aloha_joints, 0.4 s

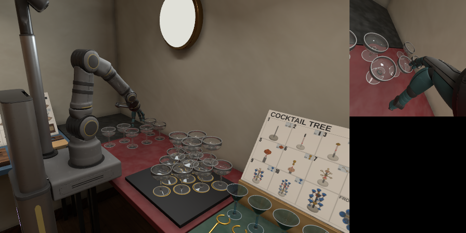R joints -17 3 4 130 29 12 -37, 421 172 987, 0 0 -100, 85 52 0, 81, tips 13 -16 100, 18 95 101, 3 96 102. Torso joints 581. Base. Camera -242 -945 1447, 61 73 -31, 77 -64 2
[-0.288, 0.047, 0.077, 2.273, 0.511, 0.214, -0.652, 1.00, 0.013, -0.016, 0.100, 0.018, 0.095, 0.101, 0.003, 0.096, 0.102, 0.581, 0.000, 0.000, 0.000]

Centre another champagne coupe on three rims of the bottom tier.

[-0.515, 0.196, 0.020, 2.216, 0.261, 0.087, -0.290, 1.00, 0.013, -0.017, 0.100, 0.018, 0.095, 0.101, 0.003, 0.096, 0.102, 0.581, 0.000, 0.000, 0.000]
